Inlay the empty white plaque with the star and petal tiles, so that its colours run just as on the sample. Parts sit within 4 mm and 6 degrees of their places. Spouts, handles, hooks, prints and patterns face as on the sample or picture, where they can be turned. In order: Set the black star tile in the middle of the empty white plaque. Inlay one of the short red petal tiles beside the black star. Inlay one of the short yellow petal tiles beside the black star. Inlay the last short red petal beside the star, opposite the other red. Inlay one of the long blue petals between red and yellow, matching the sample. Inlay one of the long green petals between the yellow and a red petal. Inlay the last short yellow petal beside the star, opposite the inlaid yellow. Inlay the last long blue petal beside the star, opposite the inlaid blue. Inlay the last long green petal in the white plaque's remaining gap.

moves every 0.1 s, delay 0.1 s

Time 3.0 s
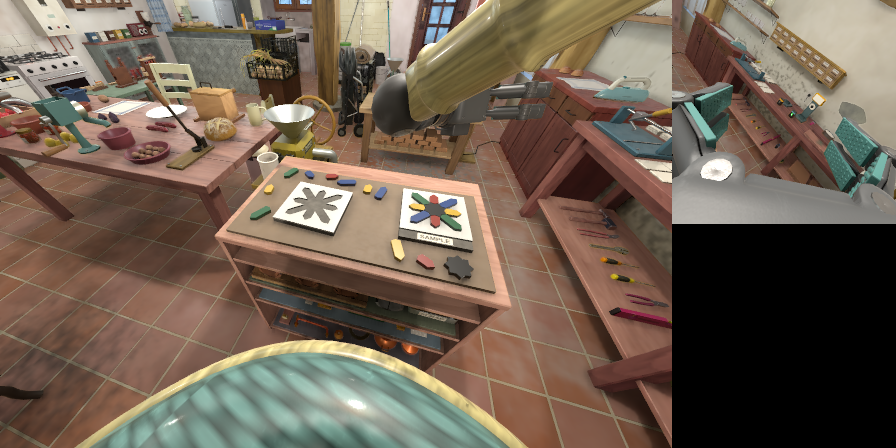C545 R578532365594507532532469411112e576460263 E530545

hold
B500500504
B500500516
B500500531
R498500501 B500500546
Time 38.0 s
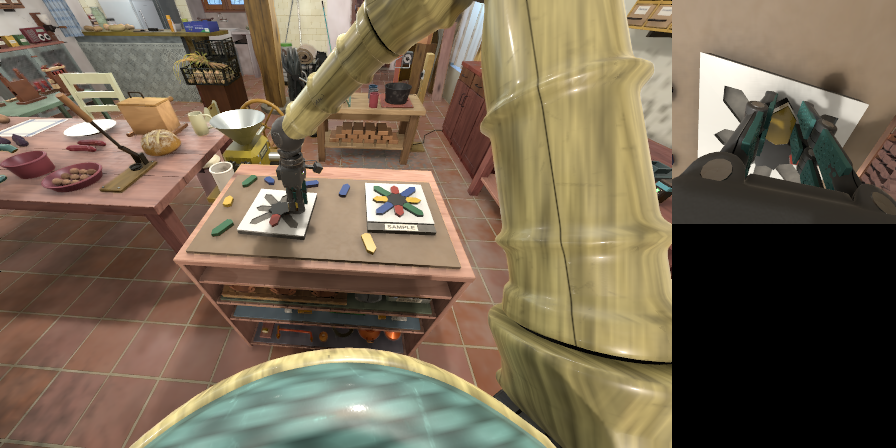C545 R466618395499600500488500401028e542486338 E491545

R499505501
R500505500
R500505500
R500505499
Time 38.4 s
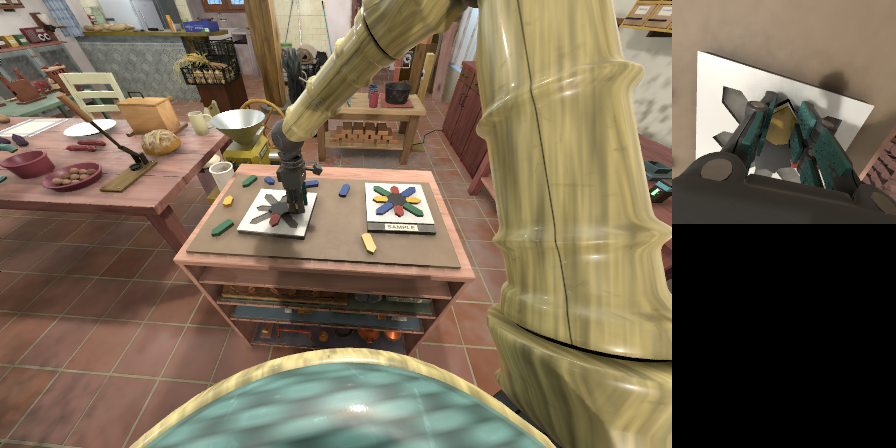C545 R466620395499600500488500401028e541487339 E491545

R500505499
R500505500
R500505500
R500504500
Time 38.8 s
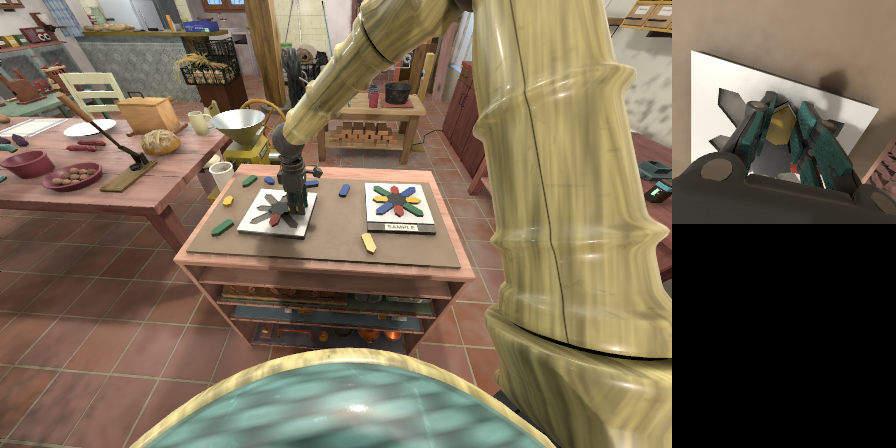C545 R466623395500600500488500401028e540488340 E491545

hold
hold
R500502500500500500510
R500502500500500500508
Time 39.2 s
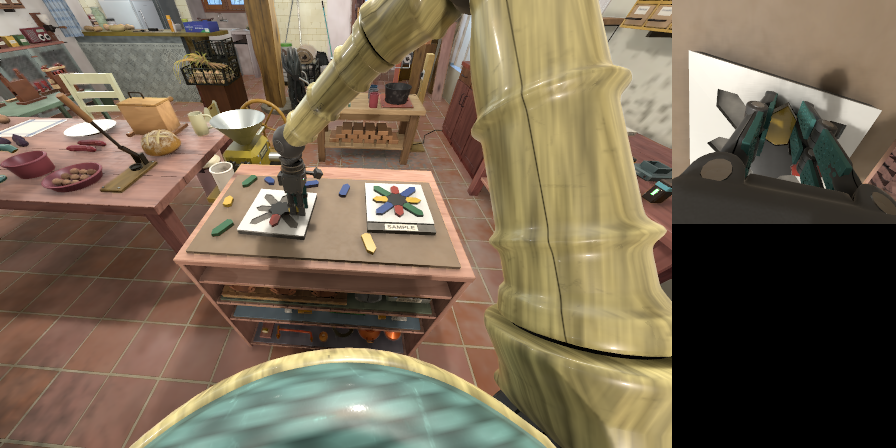C545 R466623395499600500488500401033e540488340 E491545

hold
hold
R499496500
R499488500
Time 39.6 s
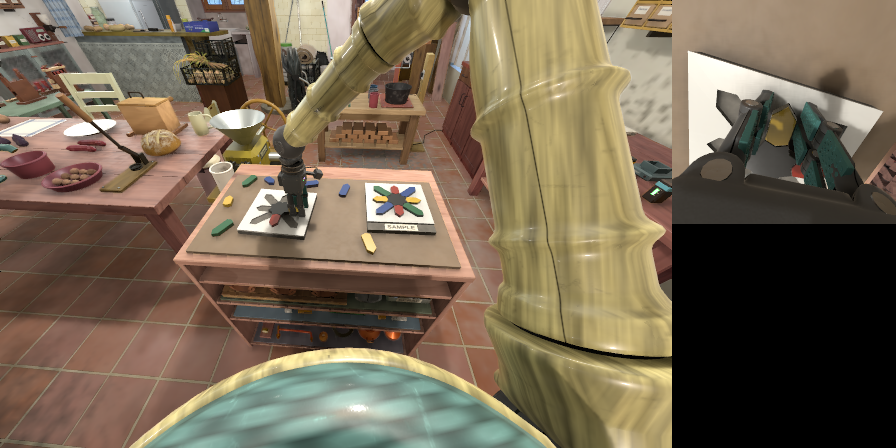C545 R466623395499600500488500401036e540488340 E491545

R498480507499499498510e498494494
R496476520499496493500e487501499
R492479535499492489500e476511506
R490487545499490486500
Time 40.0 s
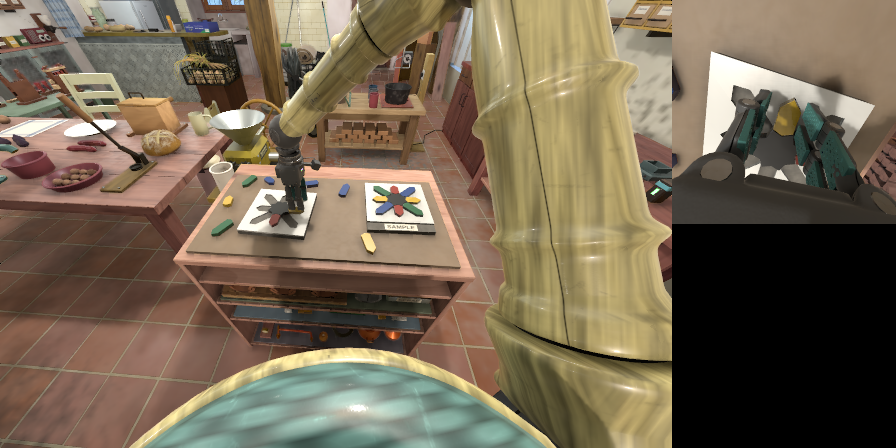C545 R465614403508600499494500400046e536488340 E491545

R489494549500489484500
R488497551501489484500
R488500551502488484500
R488502551503488484500e462546519
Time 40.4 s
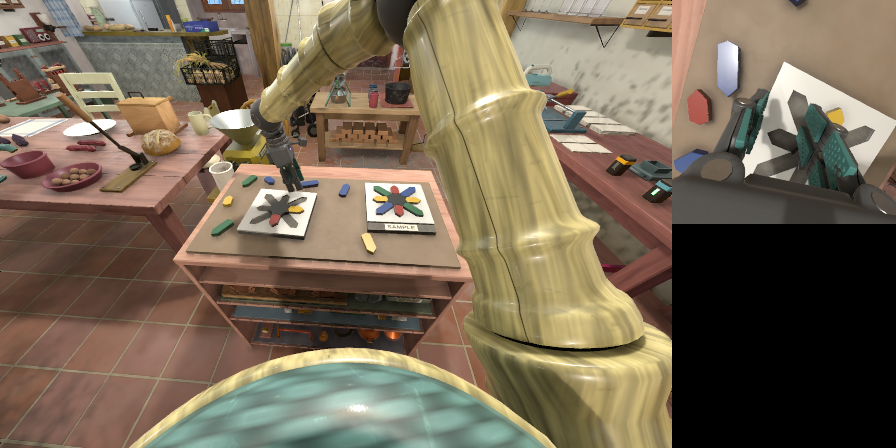C545 R460612422527596501508499400046e518502346 E491545

R489504549503489485500e466549519
R491508545503490486500
R492510537504491488500
R493509526504494491500
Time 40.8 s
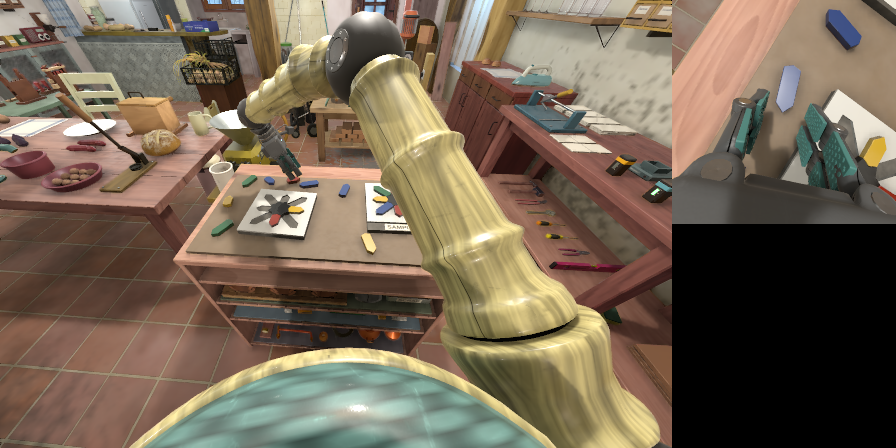C545 R456614441546588509523499403046e504523352 E491545

R496506517503496495500
R499504508
R501501502501499499500
hold
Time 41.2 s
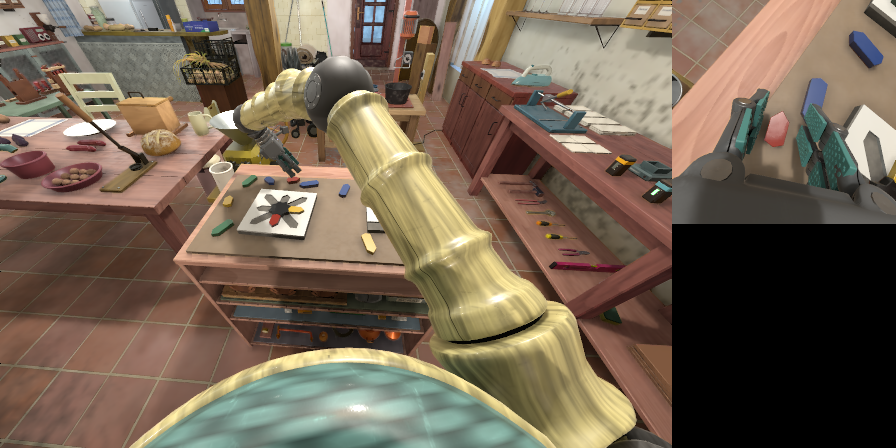C545 R455616447551585514527500404046e500528353 E491545

hold
R499506499500501500500
R499512498500502500500
R499516498500502500500
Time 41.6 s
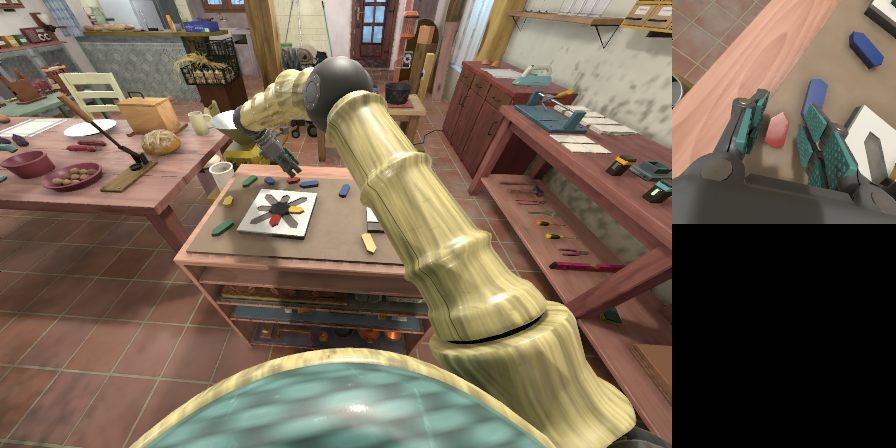C545 R454619447551585514526500403046e499530354 E491545

R499515499e502510505
R499511500e505510506
R500508500e506508505
Re504504503
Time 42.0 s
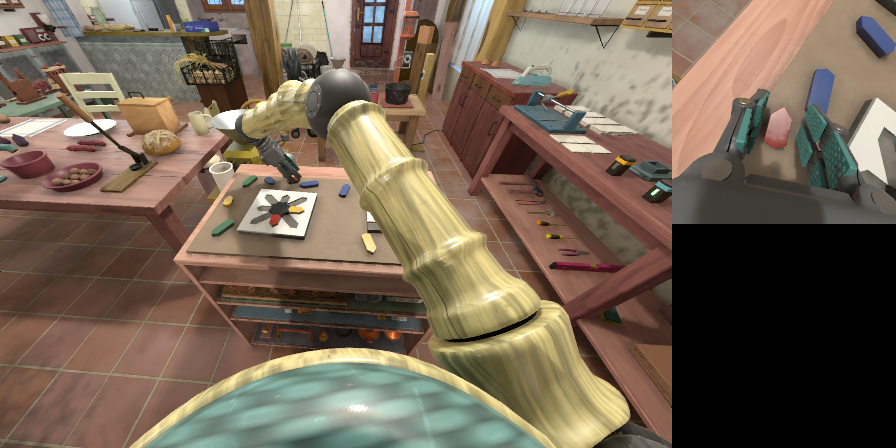C545 R454624447551585513525500403046e501534356 E491545

hold
hold
R500500500500500500460
R500500500500500500460
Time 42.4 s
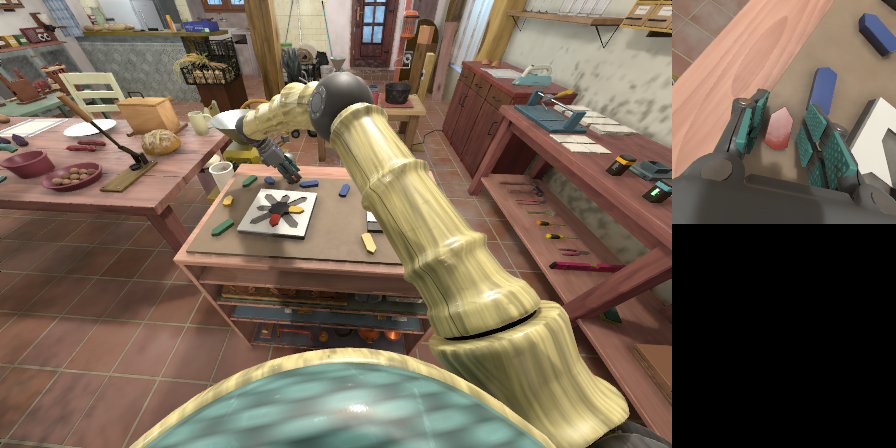C545 R454624447551585513525500403046e501534356 E491545

R500500499500500500460
R500500499500500500471
R500498500
R500491499500499500500
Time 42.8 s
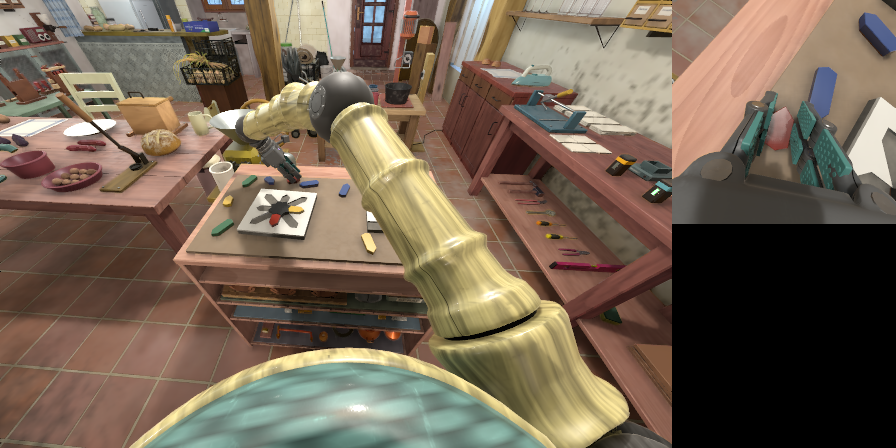C545 R454624447551585513525500403028e501534356 E491545

R499483497500497500500
R499480492500493500500
R499482488500488500500
R499485485500485500500
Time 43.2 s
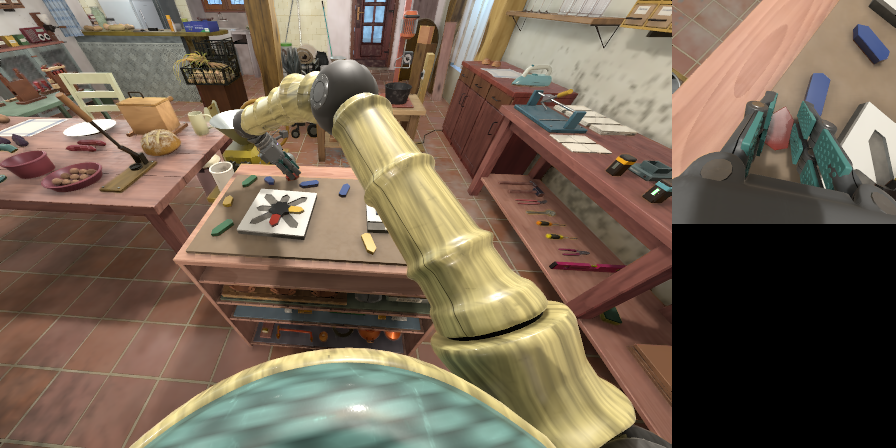C545 R454618445550585517533500406028e504524353 E491545

R499487484500483501500
R498490483499482501500
R498492482499482500500
R498495482500483500500
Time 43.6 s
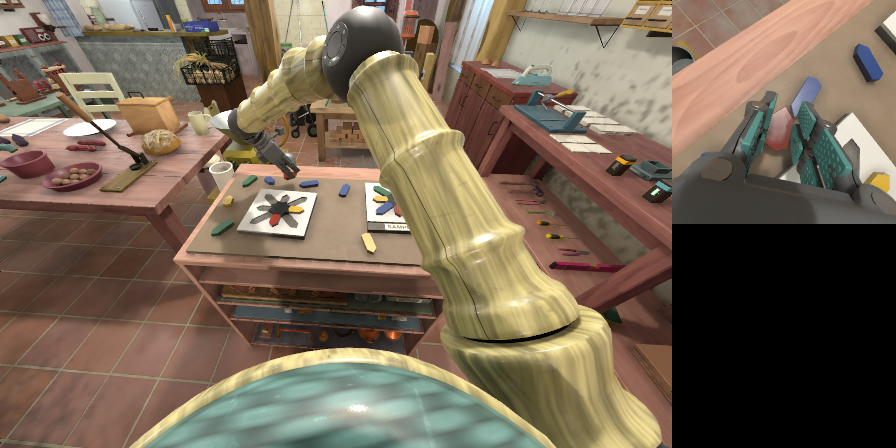C545 R453612437543585531559500419028e510510349 E491545

R498497482500483500500
R498498482499482500500
R499499483499482500500
R498500483500483501500
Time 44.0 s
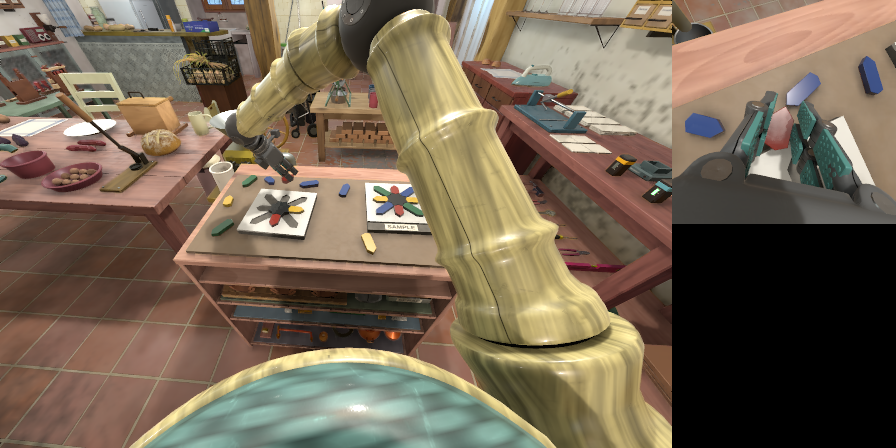C545 R453612430535585540576500435028e517501345 E491545

R498501482500483501500e513482491
R498502482499482500500
R498503482499482500500
R498503482500482500500
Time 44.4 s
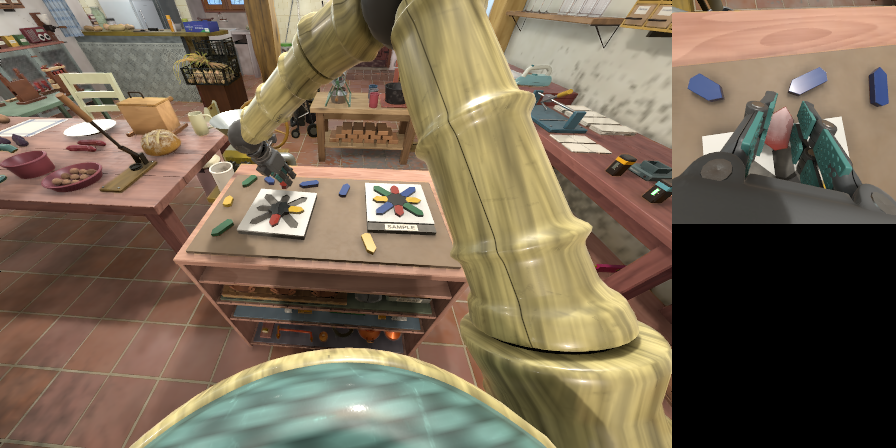C545 R452612423523585548590500457028e522494342 E491545

R498504483500483500500
R498504484500485500500
R498504487499487500500
R499503491499490500500
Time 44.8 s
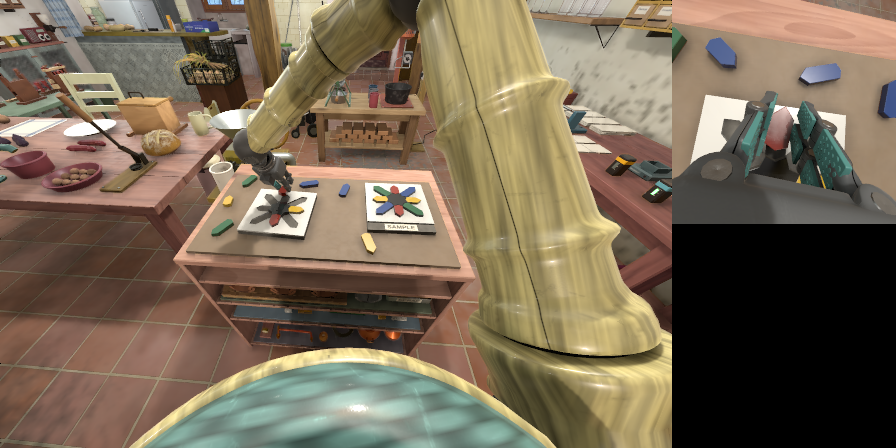C545 R451614416511584552598500480028e528490340 E491545

R500502494500493501500
R499501496
hold
hold
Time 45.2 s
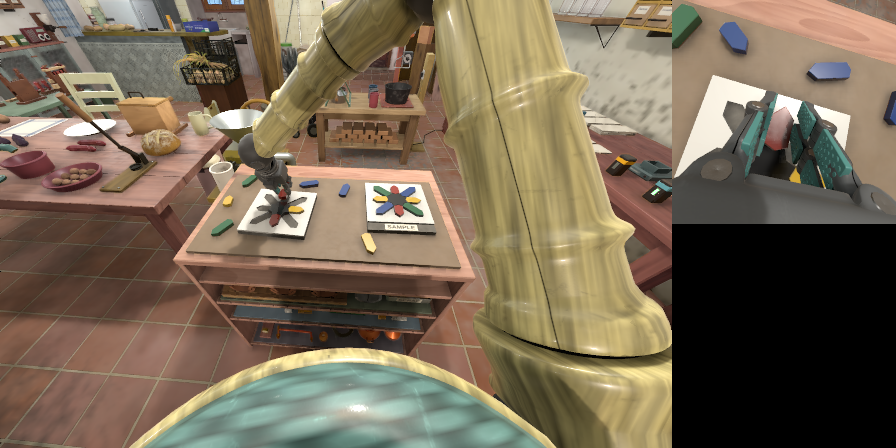C545 R451615413506585553599501488028e529490340 E491545

hold
hold
hold
R501500501
hold
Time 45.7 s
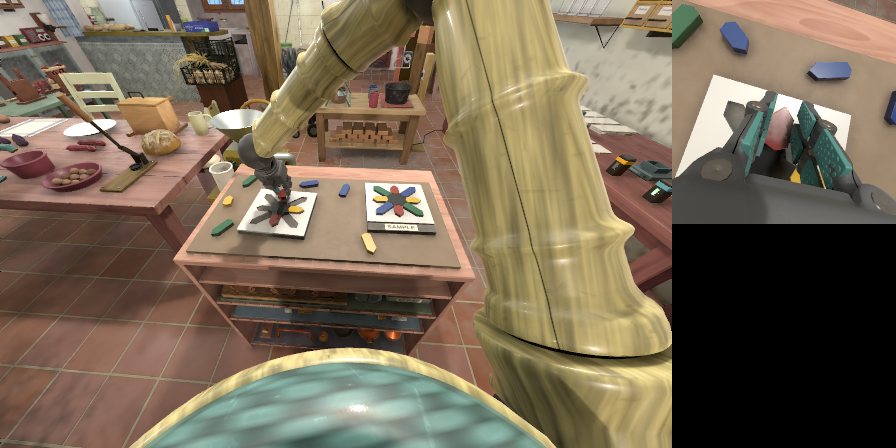C545 R451615413506585553599501488028e530490340 E491545

hold
hold
R500500499
R500502498
R501504499
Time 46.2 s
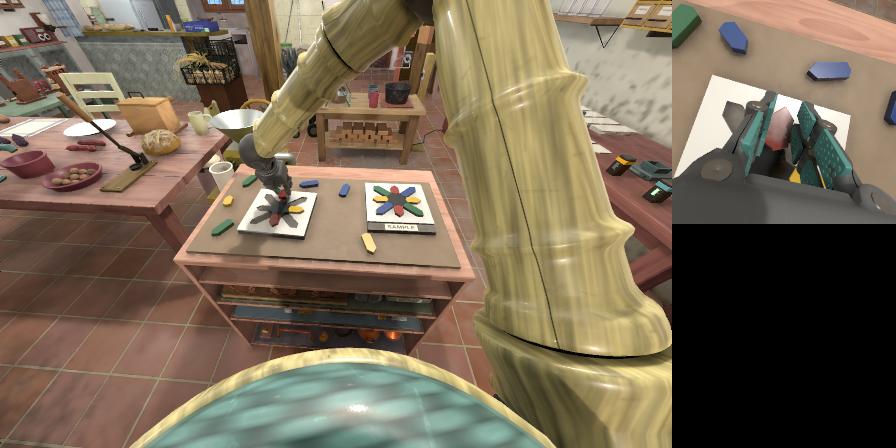C545 R451616413506585553599501488028e530490340 E491545

R501505499
R500505499
R500505500
R500505500
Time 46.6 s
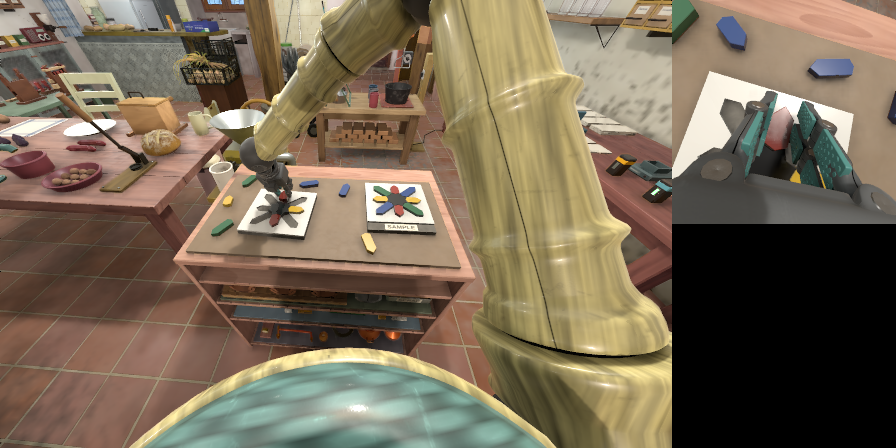C545 R451618413506585553599501488028e529491340 E491545

R500506500
R500505499
R500505500
R500504500
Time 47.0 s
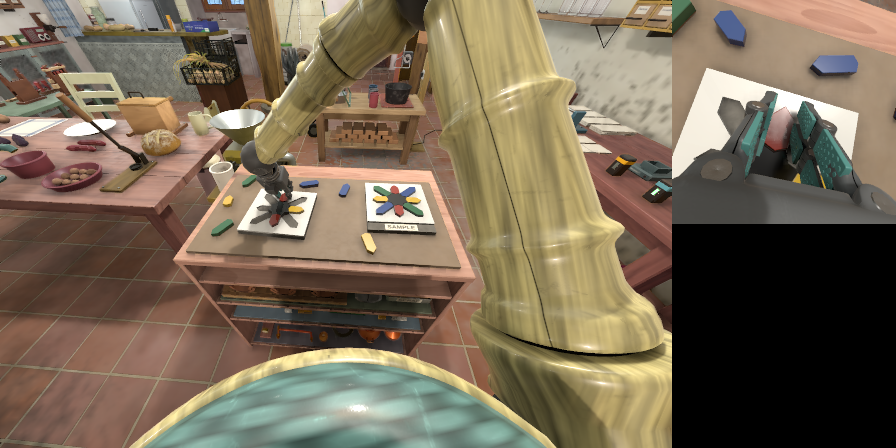C545 R451620413506585553599501488028e528492341 E491545

hold
hold
R500500500
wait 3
R500500500500500500510
R500500500500500500508
hold
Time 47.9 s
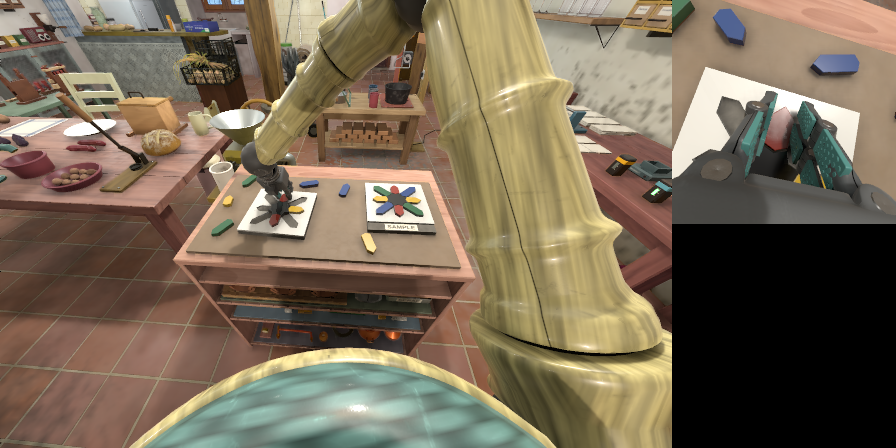C545 R451620413506585553599501488037e528492341 E491545

hold
R500497500
R501490500
R506484502500501500510
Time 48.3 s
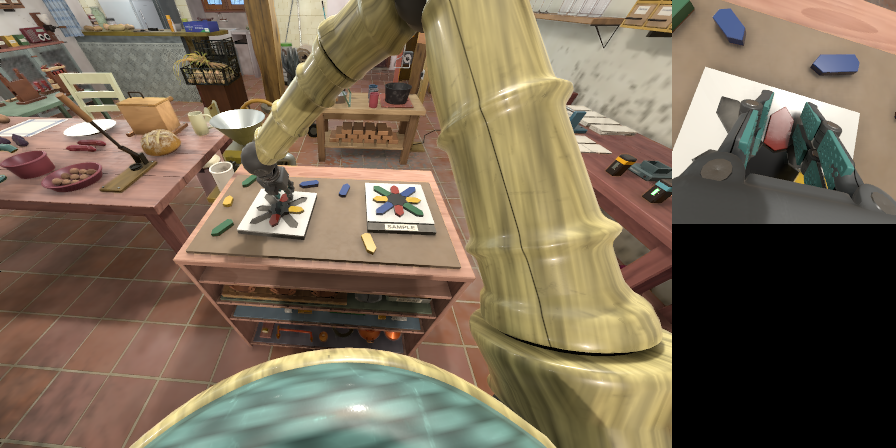C545 R451619413506585553599501488036e529491341 E491545

R517482505499502500500
R529485509499503500500
R540489513499504500500
R545494515499504500500
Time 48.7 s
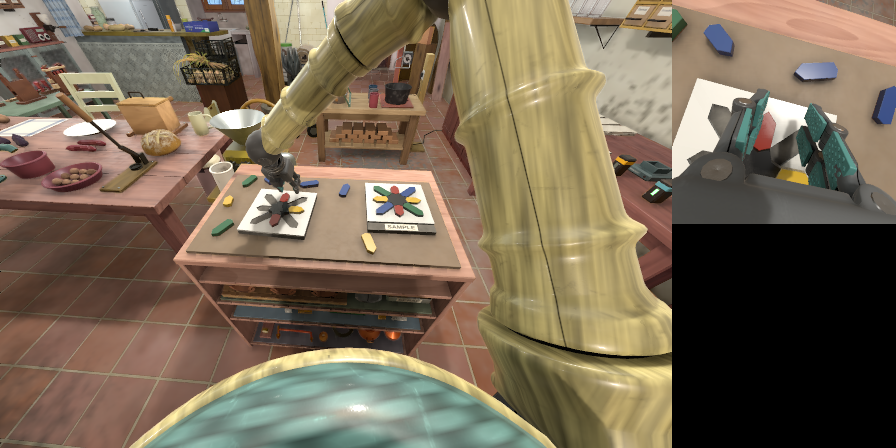C545 R460613416508585552599500485046e539488340 E491545

R546497516499504500500
R546499516499505500500
R547500516499505500500
R547501515500504499500e526499499
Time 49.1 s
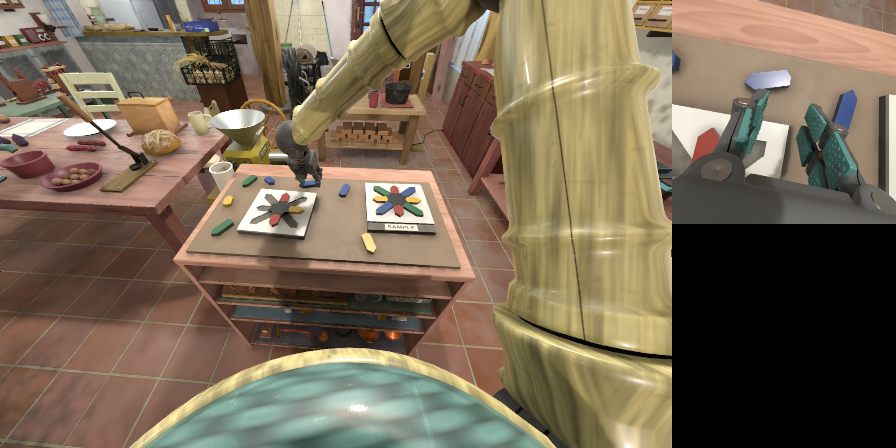C545 R483612424511586550597501477046e554487341 E491545

R546503515500504499500e524500499
R542505514499505500500e524503501
R536507512499504500500
R530508510500503500500
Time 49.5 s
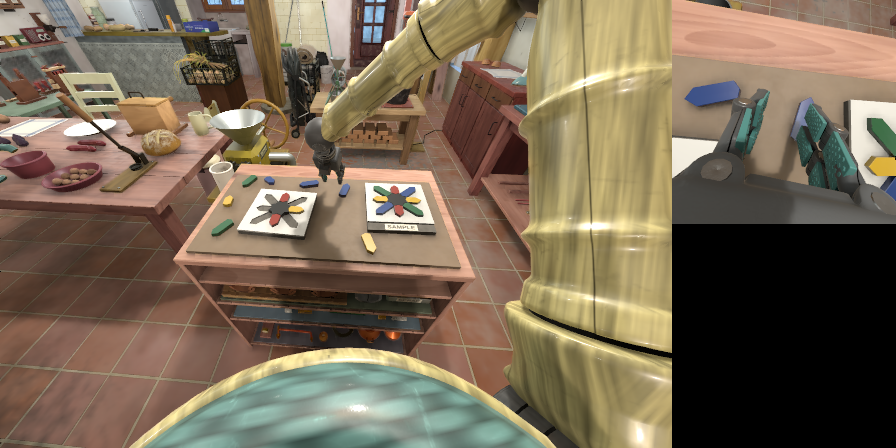C545 R499613430514586548596500472046e564489341 E491545

R520507506500502500500
R512505504
R505503502500501499500
hold
